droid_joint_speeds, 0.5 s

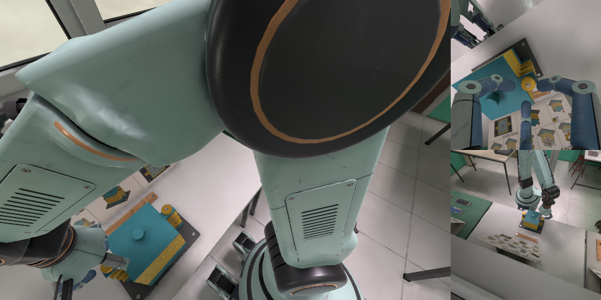R joints -44 2 116 -9 55 18, 271 262 169, 0 0 -100, 85 52 0, 39, tips 0 -27 132, 24 14 132, -23 14 132. Torso joints 186. Base. Camera 27 151 631, 41 -50 -77, -77 -63 0

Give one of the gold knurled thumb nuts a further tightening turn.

[0.00, 0.09, 0.05, -0.01, -0.13, -0.32, 0.83, 0.000, 0.015, 0.001, -0.014, -0.006, 0.000, 0.013, -0.007, 0.000, 0.000, 0.000, 0.000, 0.000]
